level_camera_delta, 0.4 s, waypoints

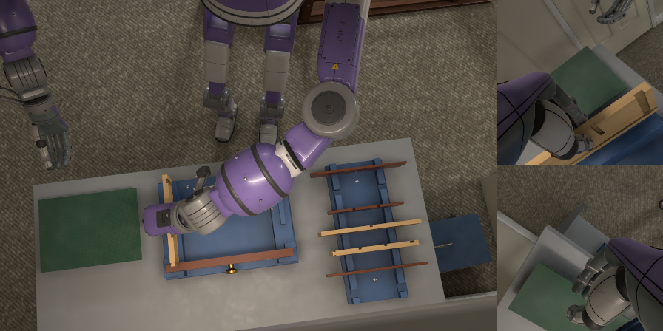R -461 1062 246, 12 27 -95, -4 96 27, 16, tips 15 31 124, 21 62 125, 4 63 125, -12 63 122. L -184 1063 119, 2 100 1, 100 -2 8, 6, tips 16 -35 125, 23 -56 126, 5 -56 125, -12 -55 122. Base. Camera 1193, 0 98 22, 100 0 0

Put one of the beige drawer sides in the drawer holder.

R500500500500500500501t500500500i501500500m500500500r500501500 L500529500500500500494t503465484i496522490m500508497r501506497 B500500500
